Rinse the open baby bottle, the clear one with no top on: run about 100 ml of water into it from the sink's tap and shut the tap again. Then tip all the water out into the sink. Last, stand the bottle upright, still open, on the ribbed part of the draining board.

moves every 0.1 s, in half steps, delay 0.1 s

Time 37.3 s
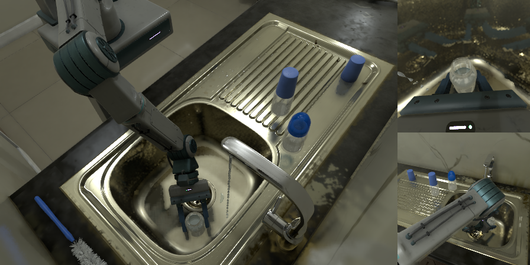C556 R486706301514555418401501483054e441594351

hold
hold
hold
hold
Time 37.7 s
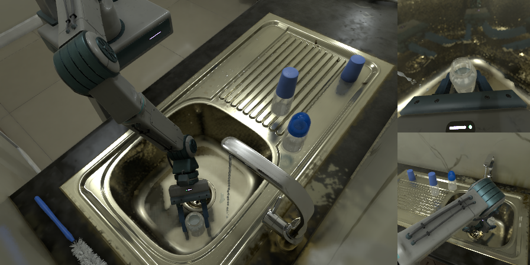C556 R486706301514555418401500483054e441594351

hold
R500500500500500500526
hold
hold
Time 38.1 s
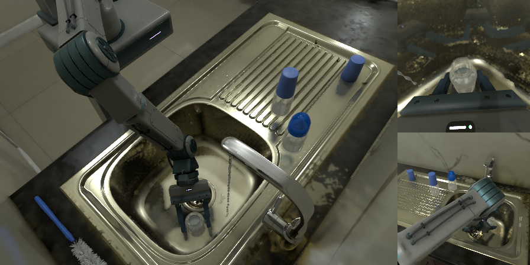C556 R486706301514555418401500483077e441594351

hold
R499498502
R498492509502500501500
R497482516
